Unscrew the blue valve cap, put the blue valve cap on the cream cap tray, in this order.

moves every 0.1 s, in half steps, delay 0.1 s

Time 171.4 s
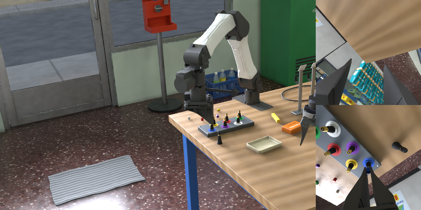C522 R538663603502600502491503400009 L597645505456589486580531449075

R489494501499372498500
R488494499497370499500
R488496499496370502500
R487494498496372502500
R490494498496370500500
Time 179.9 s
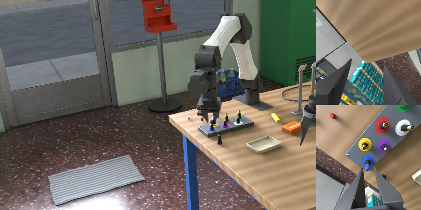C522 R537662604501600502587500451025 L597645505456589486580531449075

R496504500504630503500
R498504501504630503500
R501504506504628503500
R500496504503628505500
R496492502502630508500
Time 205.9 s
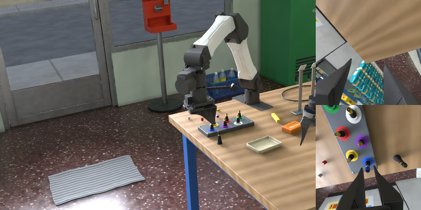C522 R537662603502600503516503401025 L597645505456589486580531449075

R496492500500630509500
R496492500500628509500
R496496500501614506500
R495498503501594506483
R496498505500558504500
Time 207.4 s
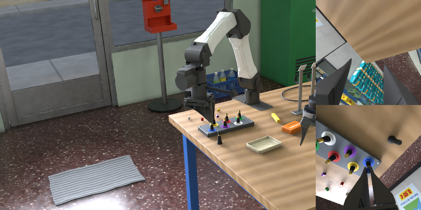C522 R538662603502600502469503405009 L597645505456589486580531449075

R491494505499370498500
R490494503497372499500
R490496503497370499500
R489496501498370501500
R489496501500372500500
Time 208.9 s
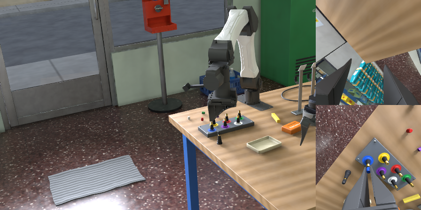C522 R537660604503600504522496597009 L597645505456589486580531449075

R498496501499494503500
hold
hold
R499482498494514505500
R505470493488530511500
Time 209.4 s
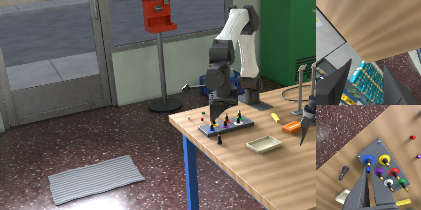C522 R537660604503600503513496599009 L597645505456589486580531449075

R516460483471542517500
R527460470451548523500
R539464462431554523500
R548470454412558517500
R563476444403558503500
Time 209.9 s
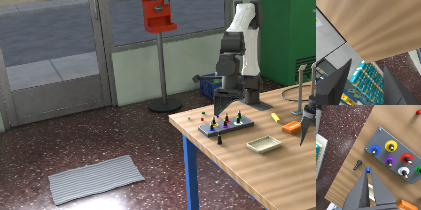C522 R544653597484593468548536580009 L597645505456589486580531449075

R575484441401554488500
R581496440420548467500
R582508446445540450500
R576516447469536440500
R573532453486534435500
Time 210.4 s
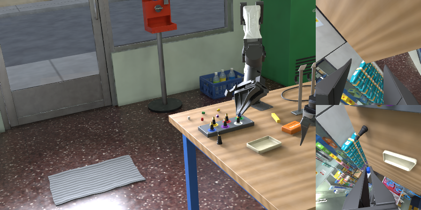C522 R560650584476562425580557522009 L597645505456589486580531449075

R563540460505532436500
R555536462516532440500
R541530467518528448500
R531528477519524459500
R520520490513514473500
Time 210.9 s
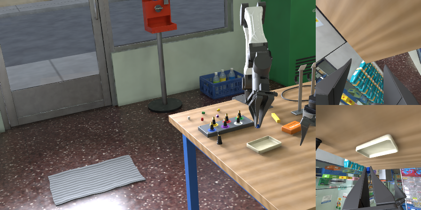C522 R574659575489573432599510494009 L597645505456589486580531449075

R509510495507508487500
hold
hold
R501514493515500494500
R503528489529500491500
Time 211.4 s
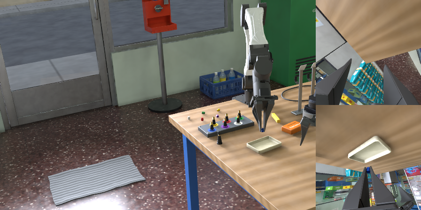C522 R577661574493577437599500488009 L597645505456589486580531449075

R503536489536500490500
R503536494534500491500
R502536495530502493500
R502534495526502493500
R501530497521502493500
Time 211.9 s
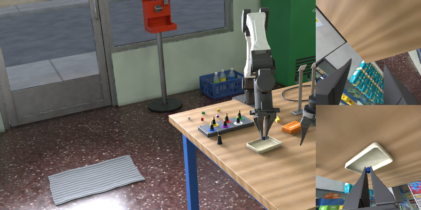C522 R578669572497591458599498489009 L597645505456589486580531449075

R502524499517502493500
R502516499512502496500
hold
hold
R501510502503502496512
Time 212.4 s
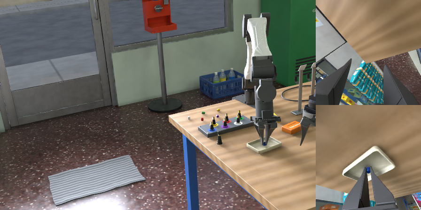C522 R578672571499595468599497489009 L597645505456589486580531449075

hold
hold
R499510503
R499506503502502499500
R497488504496502502500
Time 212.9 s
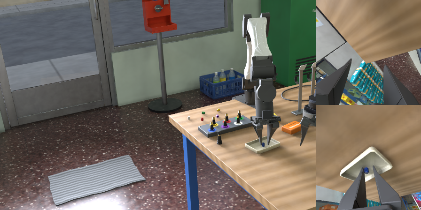C522 R578672571500595468599496489021 L597645505456589486580531449075

R497466506486502503527
R497440511471504504500
R501422511458504506540
R499416512447504507527
R496424518443504507500
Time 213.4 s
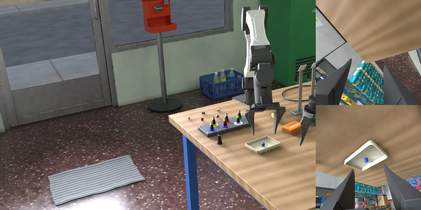C522 R578661573497586449599497489075 L597645505456589486580531449075

R500440522446502508500
R502456521456502507500
R499476516473502505500
R500490509
hold
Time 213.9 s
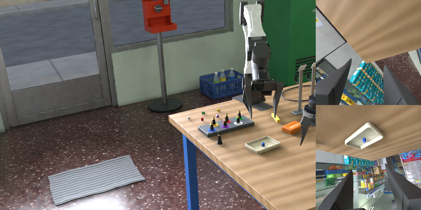C522 R578650577493563423599497489075 L597645505456589486580531449075

hold
hold
hold
hold
hold
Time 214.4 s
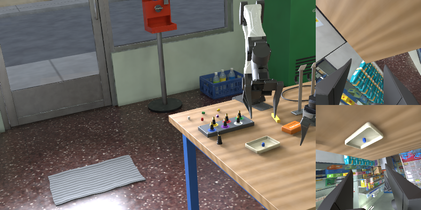C522 R578650577493563423599497489075 L597645505456589486580531449075

hold
hold
hold
hold
hold
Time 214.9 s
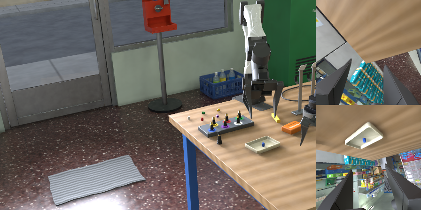C522 R578650577493563423599497489075 L597645505456589486580531449075

done
